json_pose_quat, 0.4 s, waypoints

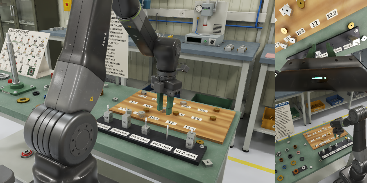R 485 -67 89, 0 0 -100, -36 -93 0, 35. Base. Camera -254 -365 468, 81 45 -37, 50 -87 2
{"arm": {"position": [0.485, -0.067, 0.089], "rotation": [0.002, 0.983, -0.185, 0.000], "gripper": 0.035}, "base": [0.000, 0.000, 0.000]}

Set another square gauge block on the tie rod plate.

{"arm": {"position": [0.541, 0.056, 0.060], "rotation": [-0.001, 0.934, -0.356, 0.000]}}
